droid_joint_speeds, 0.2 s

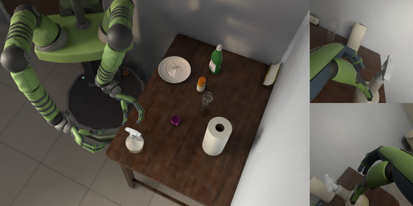R joints -14 68 -16 107 -44 -70 79, 637 67 164, 3 96 -27, 100 -2 6, 61, tips 15 3 146, 23 79 144, 6 78 144. L joints -11 61 2 133 58 -90 58, 569 207 156, 82 3 -57, -5 -99 -11, 60, tips 15 -3 146, 24 -78 144, 6 -78 144. Torso joints 552. Camera 1227 278 1487, -49 4 -87, 13 99 -3

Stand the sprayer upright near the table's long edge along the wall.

[0.00, 0.00, 0.00, 0.00, 0.00, 0.00, 0.00, 0.48, 0.000, 0.000, 0.000, 0.000, 0.000, 0.000, 0.000, 0.000, 0.000, 0.00, 0.03, -0.01, -0.02, 0.00, -0.02, 0.02, 0.50, 0.000, 0.000, 0.000, 0.000, 0.000, 0.000, 0.000, 0.000, 0.000, 0.000]
